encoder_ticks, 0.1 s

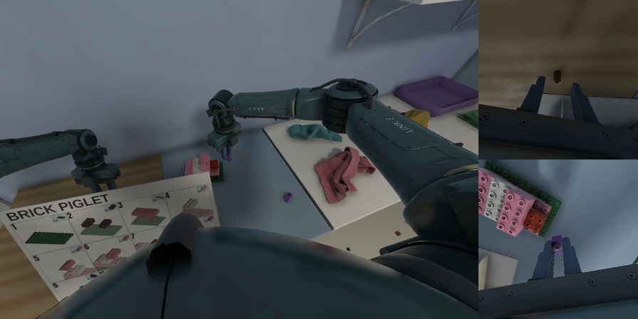R joints 79 18 -99 68 -95 75 18, 541 -90 870, 0 0 -100, 56 -83 0, 14. L joints 82 31 -121 52 110 -78 4, 502 324 817, -33 6 -94, -23 -97 2, 40. Torso joints 441. Base. Head -15 50. Camera 104 -20 1365, 62 -17 -77, -26 -97 0
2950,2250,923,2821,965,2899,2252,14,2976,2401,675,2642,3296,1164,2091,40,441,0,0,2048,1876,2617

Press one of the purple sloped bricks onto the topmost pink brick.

2956,2223,924,2811,970,2907,2165,0,2976,2401,675,2642,3296,1164,2091,40,441,0,0,2048,1878,2615
